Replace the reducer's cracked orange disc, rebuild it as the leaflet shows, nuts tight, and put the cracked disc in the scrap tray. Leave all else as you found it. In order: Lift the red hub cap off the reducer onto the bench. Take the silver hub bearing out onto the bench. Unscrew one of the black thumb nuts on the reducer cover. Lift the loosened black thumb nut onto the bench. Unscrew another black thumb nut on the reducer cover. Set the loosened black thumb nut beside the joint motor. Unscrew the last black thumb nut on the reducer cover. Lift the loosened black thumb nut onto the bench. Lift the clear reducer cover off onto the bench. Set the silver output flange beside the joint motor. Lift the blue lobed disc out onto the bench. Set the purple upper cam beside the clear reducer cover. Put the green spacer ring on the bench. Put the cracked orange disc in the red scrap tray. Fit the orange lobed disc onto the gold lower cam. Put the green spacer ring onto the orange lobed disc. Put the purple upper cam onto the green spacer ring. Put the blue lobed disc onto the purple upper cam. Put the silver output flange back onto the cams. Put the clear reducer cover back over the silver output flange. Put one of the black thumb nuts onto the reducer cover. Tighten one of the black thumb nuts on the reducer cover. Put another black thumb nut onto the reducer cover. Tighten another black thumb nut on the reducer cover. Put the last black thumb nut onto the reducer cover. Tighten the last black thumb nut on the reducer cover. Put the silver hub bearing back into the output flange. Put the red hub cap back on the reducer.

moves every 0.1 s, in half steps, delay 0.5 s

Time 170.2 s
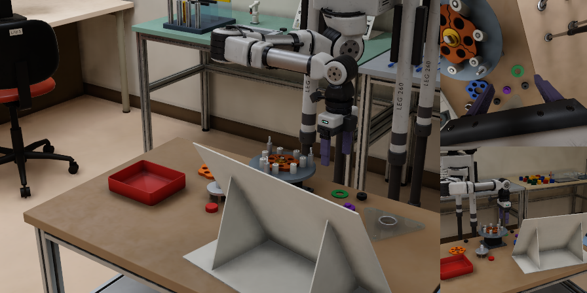C524 R573676634500600499570501571091e507620695

R430520500501516502500
R457536501500512500500
R481542501
R494536499
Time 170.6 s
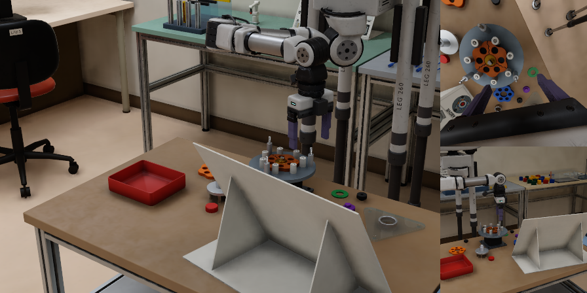C524 R554667634501600499584500555096e504616707

R502522499
hold
hold
hold
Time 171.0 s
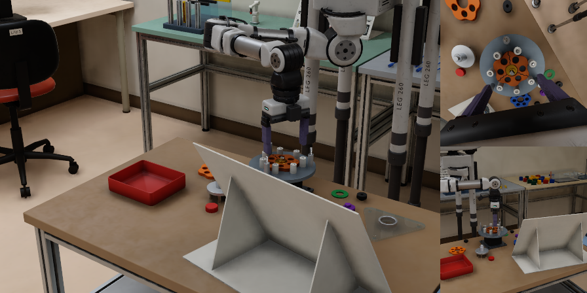C524 R541672634501600500589500546096e502618715

R500516500
R500532500
R500538500
R500532500
R501518502
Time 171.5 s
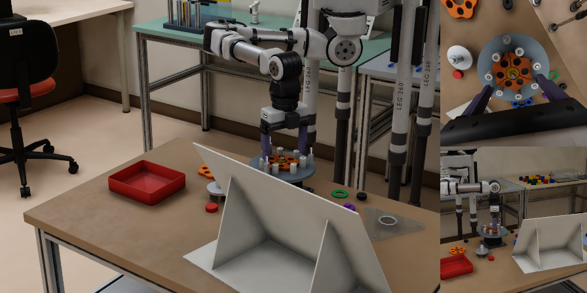C524 R541676634500600499589500546096e502620716

hold
hold
R500500500500500500460
R500500500500500500460
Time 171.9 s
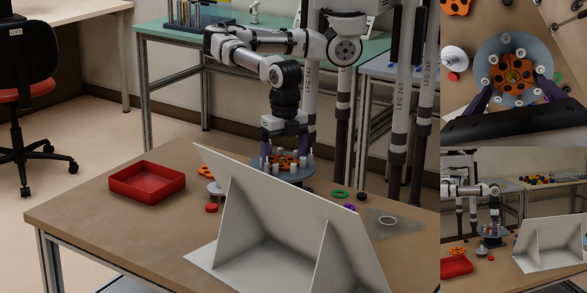C524 R541681634500600499589500546096e502623715

R500500500500500500460
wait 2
R500500500500500500490
R500500500500500500490
R500500500500500500490
hold
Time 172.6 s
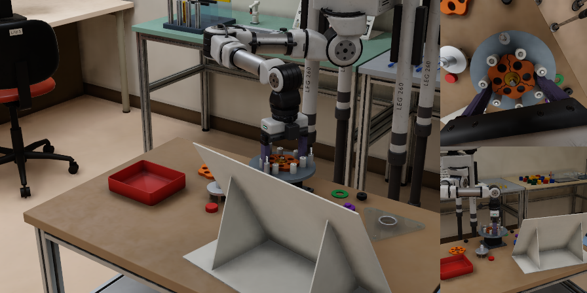C524 R541683634500600499589500546095e502624716

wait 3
R500482500
R500460500
R497444499
R488440501501504502500e502474503
R459442504500510500500e501480519
R428452508500516500500
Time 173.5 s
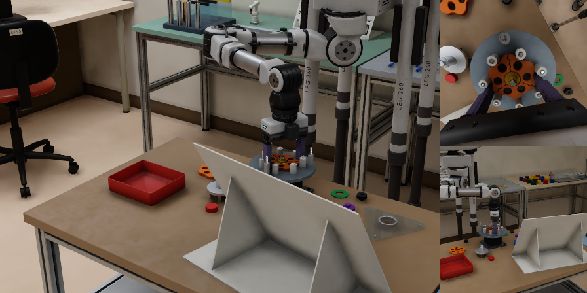C524 R541683634500600499589500546084e502624716

R403476511500520500500
R391500511500520500500
R387520512500520500500
R387528512498520501500
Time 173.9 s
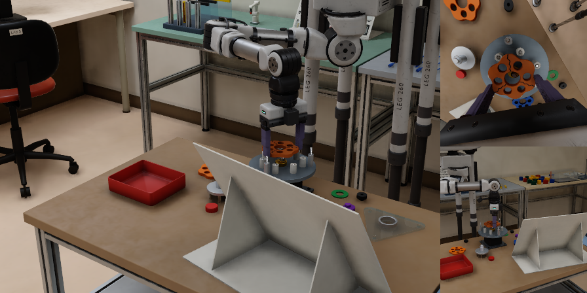C524 R539672634500600500590501544084e502619716

R389532511499522503500
R389534511501522502500
R389534511500520500500
R390536513498520501500
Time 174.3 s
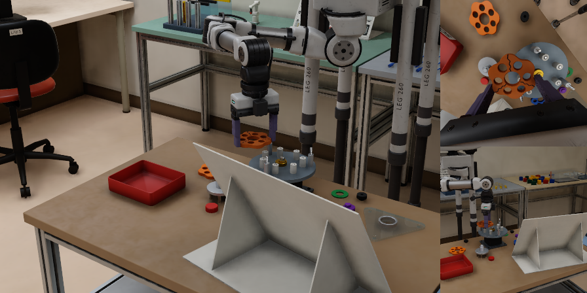C524 R520668637500600499595500532084e502618724

R391534511498520501500
R390534510501520502500
R390534510501520502500
R390534510499522503500
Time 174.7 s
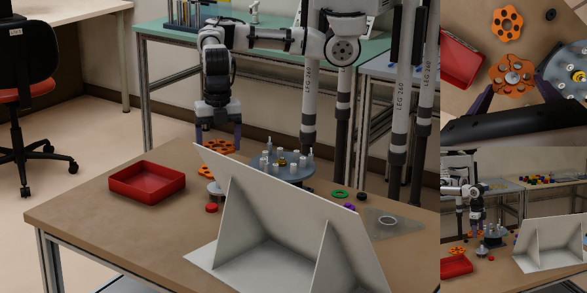C524 R497675639500600500599500517084e501621729

R397530510498520501500
R411528508498516501500
R437528504501512502500
R465524502
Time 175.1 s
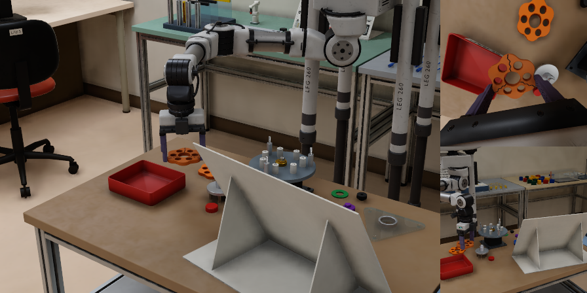C524 R474682642500600500600500503084e501625728

R487514499499502503500
hold
hold
hold
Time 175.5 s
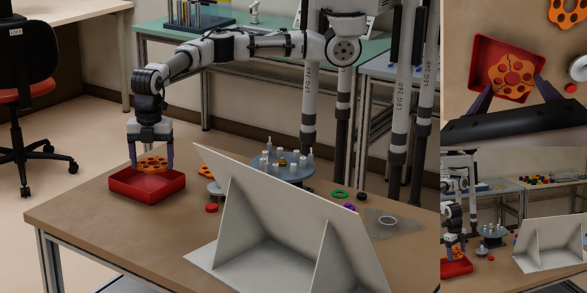C524 R455688644501600499599499490084e501628723

R499518506
R496536512
R496550512
R498550504
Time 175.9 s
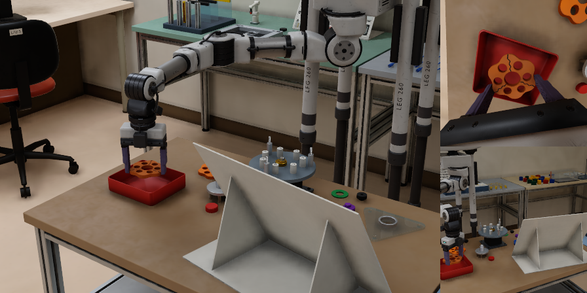C524 R452691645499600499599501488084e501630720

R502540499
R502526499
R500512500
hold
hold
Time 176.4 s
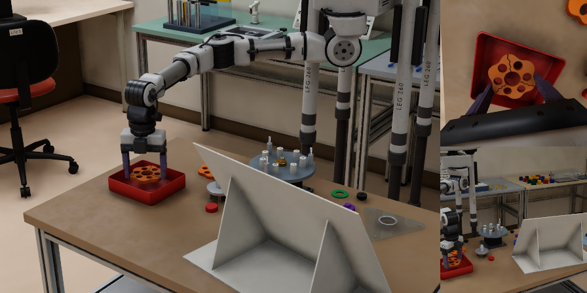C524 R451697646499600499599501488084e501633722

R500500500500500500510
hold
hold
hold
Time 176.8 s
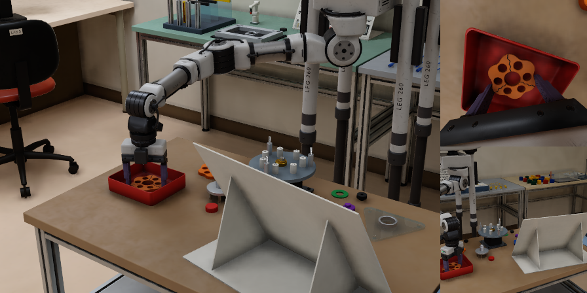C524 R451703646499600499599500488084e501636721

hold
hold
R500478500
R500456500
R508444504500496500500
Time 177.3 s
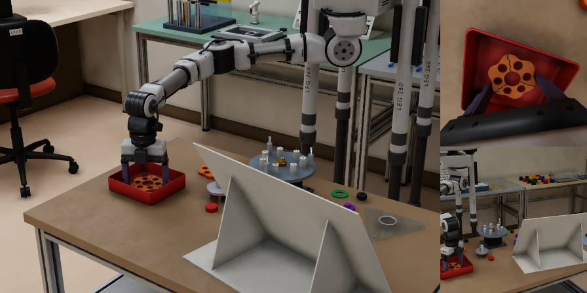C524 R451703646500600499599500488094e501636721

R521452510500490500500
R544470521500476500500e500494546
R565488531500464500500e500500563
R585500539501454497500e504500577
R593502543502448499500
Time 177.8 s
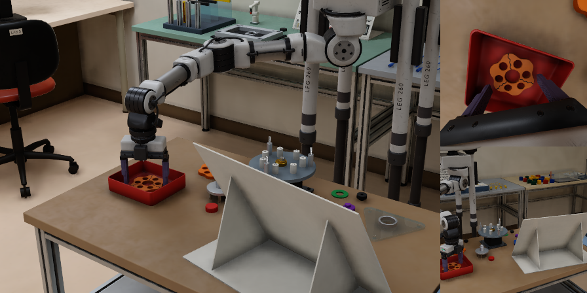C524 R451699646499600499599501488094e501634722

R598500547502444499500
R599502546500444500500
R599504546501446497500
R595508544501446497500
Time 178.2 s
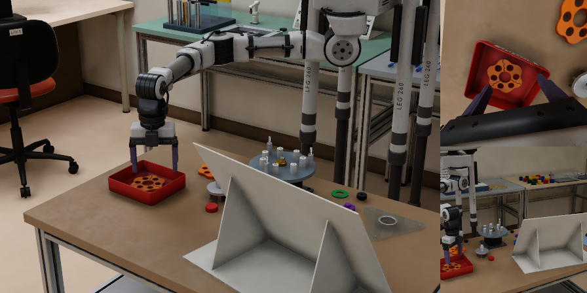C524 R459692650499600499600501503094e501631730

R585516539501450497500
R570526532502458499500
R546532522502472499500e509524523
R525528512499484498500e506522515
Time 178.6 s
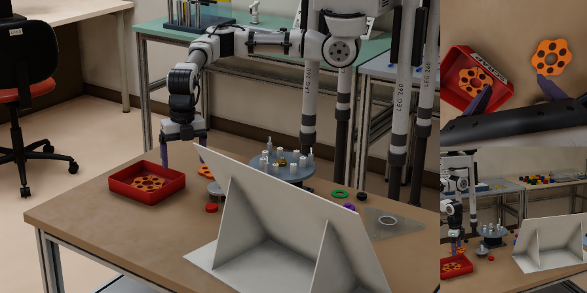C524 R478692659499600499592502540094e503630746

R509518506499494498500e503510508
Re500502500
hold
hold
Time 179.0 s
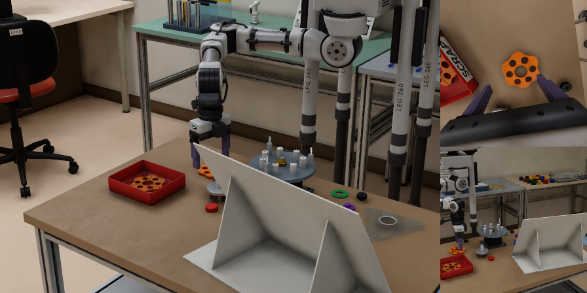C524 R496695666499600499573501568094e506631756

R500514500
R498524501
R498526501
R498520501
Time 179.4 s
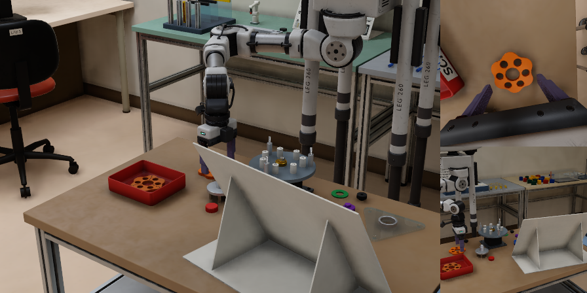C524 R499699668500600499568501573094e506634758

hold
R500504500
hold
R500500500500500500460
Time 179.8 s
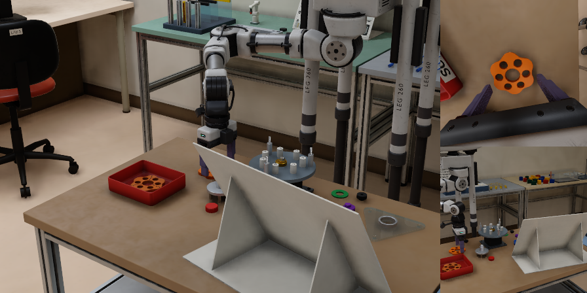C524 R499701668500600499568501573094e506635758

R500500500500500500460
R500500500500500500460
R500500500500500500460
R500500500500500500490
R500500500500500500490
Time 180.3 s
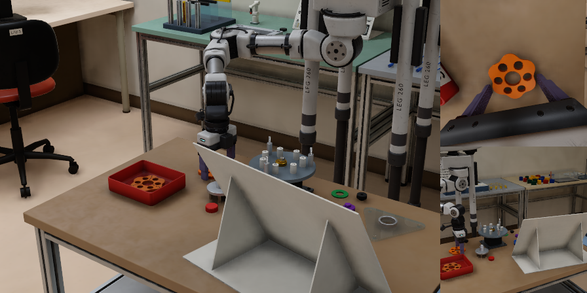C524 R499704668500600499568501573094e507636758

R500500500500500500490
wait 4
R505478497500502500500
R512454492500504500500
R527430479500508500500
R541420467500512500500e488468469
R548414460502514499500
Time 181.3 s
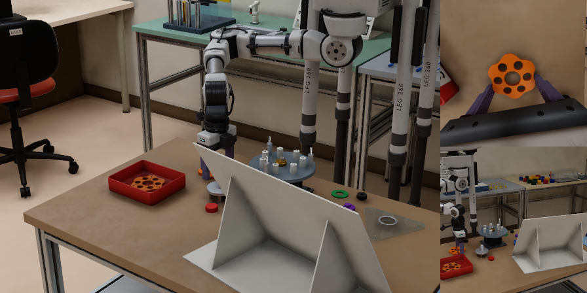C524 R499704668500600499568501573084e506636758

R549414459502514499500
R552414459500514500500
R555416457500516500500
R563430450500516500500
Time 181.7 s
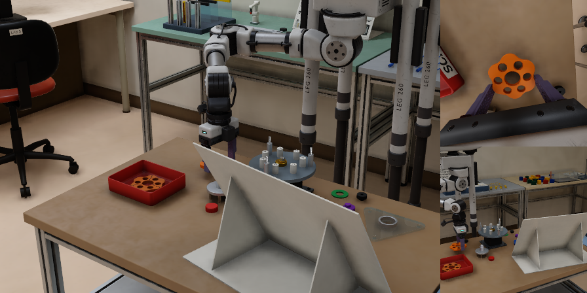C524 R501696666500600499570501571084e506632757

R571448441500516500500
R580472436500516500500
R583488433500516500500
R578498437500514500500
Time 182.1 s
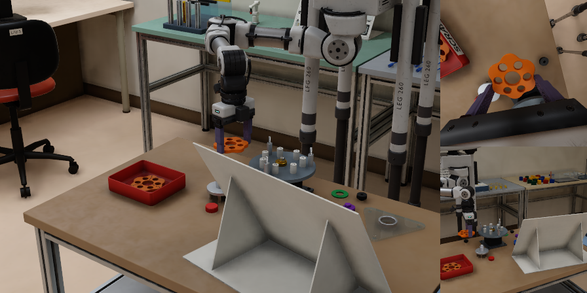C524 R511678658500600499577501564084e504624748

R568504444499512498500
R549522462499508498500
R529540478500504500500
R512546492500502500500
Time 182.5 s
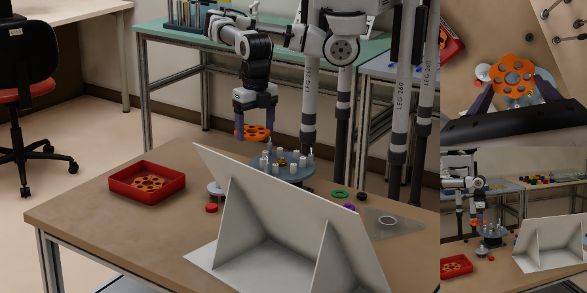C524 R525667646499600499584501554084e502615733

R503536498
R500520500
hold
hold
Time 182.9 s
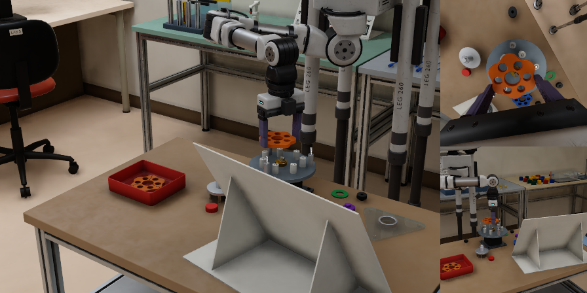C524 R539668635500600499588501547084e503613718

R500500500
hold
hold
R500502500
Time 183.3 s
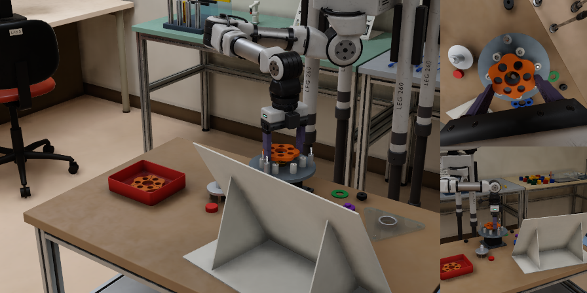C524 R541676634500600499589501546084e503617716

R500506500
R500512500
R500512500
R501512502
R501512502
R500512500
R500512500
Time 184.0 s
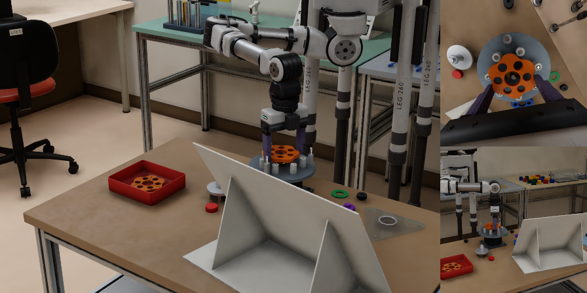C524 R541677634500600499589501546084e503617716

R500512500
R500512500
R500510500
R500512500
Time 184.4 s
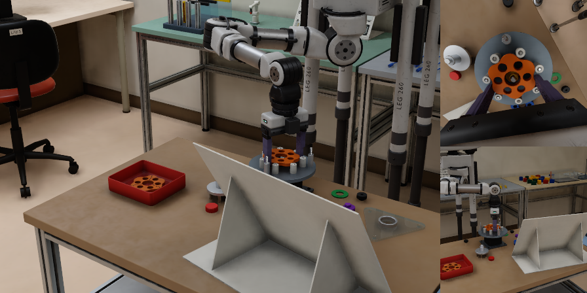C524 R541679634500600499589501546084e502618716

R500512500
R500512500
R500512500
R500500500
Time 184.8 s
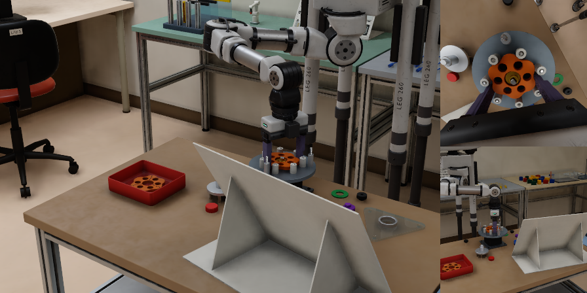C524 R541682634500600499589501546084e502619716

hold
hold
hold
hold
hold
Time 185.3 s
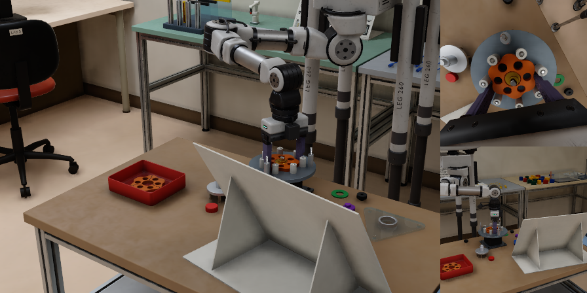C524 R541683634500600499589501546084e502620715

R500500500500500500511
hold
hold
hold
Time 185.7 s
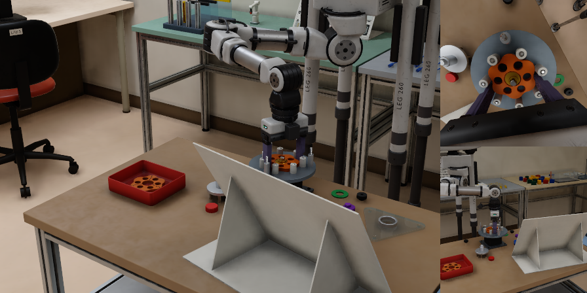C524 R541683634500600499589501546084e502620715

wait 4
R500474500
R500448500
R502426499
R510428500500498500462
R534450501500492500500
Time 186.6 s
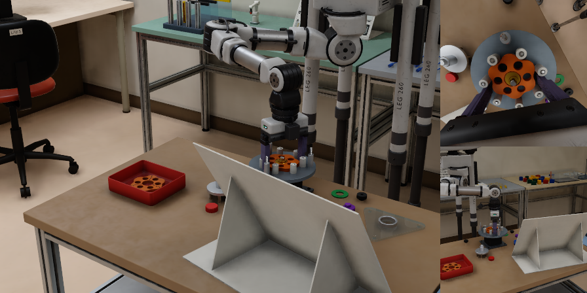C524 R541683634500600499589501546095e502620715

R566478501502484499500
R595496500502476499500
R609504500500470500500
R608526501500468500500
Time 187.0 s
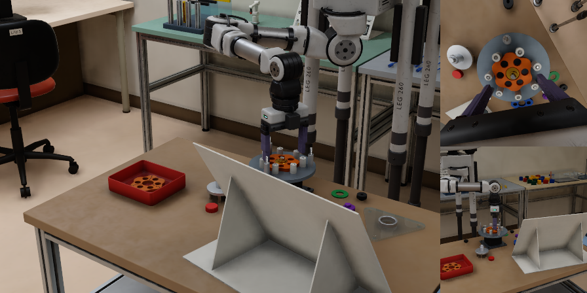C524 R541674634500600499589501546095e503616716

R596552502500466500500
R573582501500468500500
R553598500500470500500
R536604500500474500500
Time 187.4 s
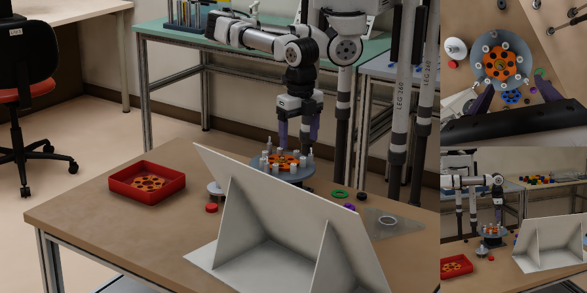C524 R553667634500600499584500555077e504611710

R524596500499478498500e505556475
R513574501499486498500e503548486
R506550501
R500524500
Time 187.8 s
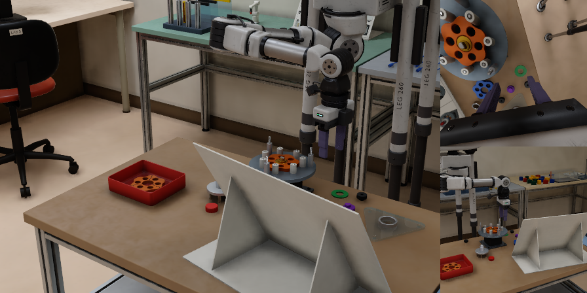C524 R572677634499600499569501573057e508614696

hold
R500500500
hold
R500502500
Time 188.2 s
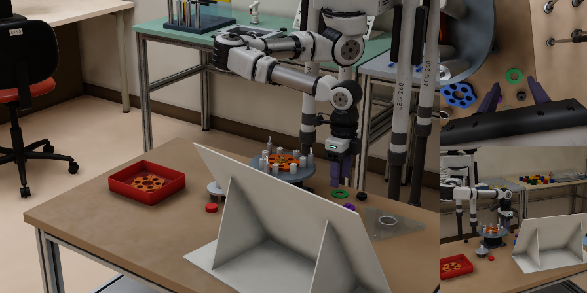C524 R578696634500600499557501582057e509625690

R500512500
R500522500
R500526500
R500520500
hold
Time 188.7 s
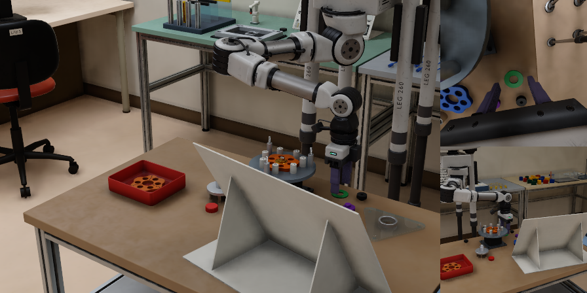C524 R578699634500600499556501583057e509627690

R500504500
hold
R500500500500500500460
R500500500500500500460
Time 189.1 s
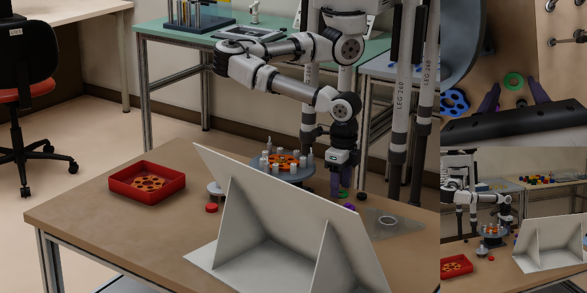C524 R578703634500600499556501583057e509628690

R500500500500500500460
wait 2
R500500500500500500460
R500500500500500500490
R500500500500500500490
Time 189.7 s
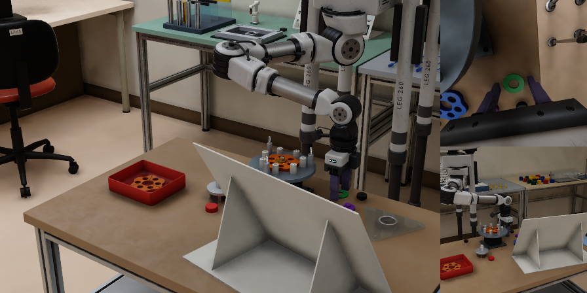C524 R578704634500600499556501583057e509629689

R500500500500500500490
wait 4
R498476501
R496448501
R486420500
R477404501
R472396502
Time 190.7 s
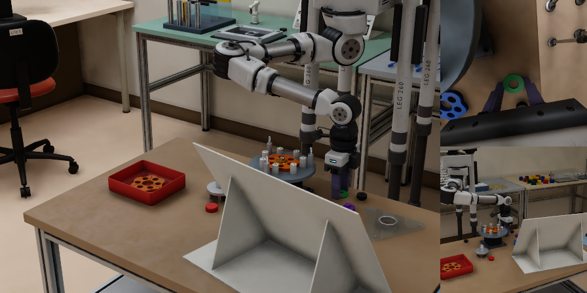C524 R578704634500600499556501583043e509629689

R467396501
R451404502e492462544
R432418503e489476554
R413448504
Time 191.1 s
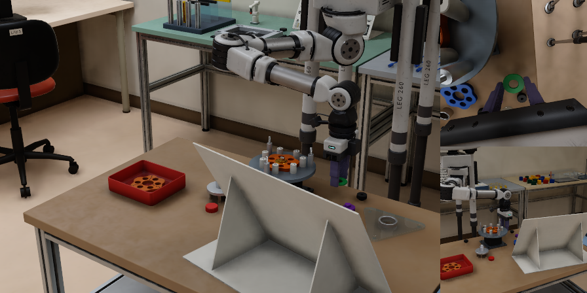C524 R576693634500600499556501583043e508624691

R401476505
R405504507
R414520506
R432536503
